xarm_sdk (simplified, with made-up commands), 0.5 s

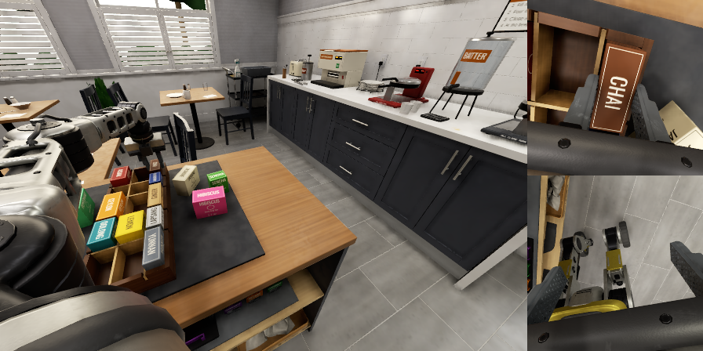R 291 -179 266, 0 0 -100, 0 -100 0, 110. L 363 731 89, 8 13 -99, 86 -50 0, 35. Base. Head 35 35. Camera 112 51 470, 66 47 -58, 58 -81 0
right.set_servo_cartesian([290.7, -178.6, 266.0, -179.9, 0.0, 0.0])
right.set_gripper_position(850)
left.set_servo_cartesian([363.2, 730.6, 89.2, 180.0, -8.5, 59.8])
left.set_gripper_position(271)
base.move(0.0, 0.0, 0.0)
head.move(35.4, 35.5)

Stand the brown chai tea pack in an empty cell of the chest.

right.set_servo_cartesian([290.6, -178.7, 266.0, -179.9, 0.0, 0.0])
left.set_servo_cartesian([363.2, 730.6, 82.6, 179.9, -8.6, 59.8])
left.set_gripper_position(387)
